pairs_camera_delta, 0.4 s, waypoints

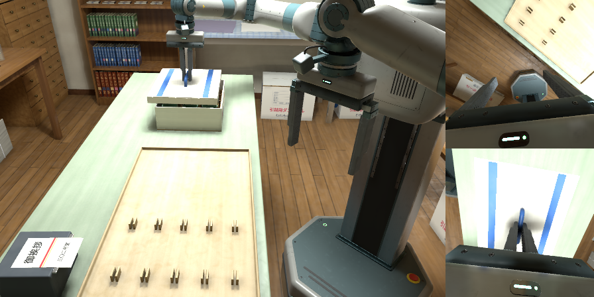R -134 -267 1348, -1 85 53, -100 -4 4, 11. L 193 7 700, 0 85 53, -68 -39 62, 128. Base. Camera 632, 0 -85 -53

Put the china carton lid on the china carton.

R: position x=+19 y=+15 z=-6 rotation rx=-0.2 ry=+0.1 rz=-0.2 grip=-11 | L: position x=+0 y=+0 z=+0 rotation rx=+0.1 ry=+0.0 rz=+0.0 | base forward=+0 left=+0 turn_left=+0.0
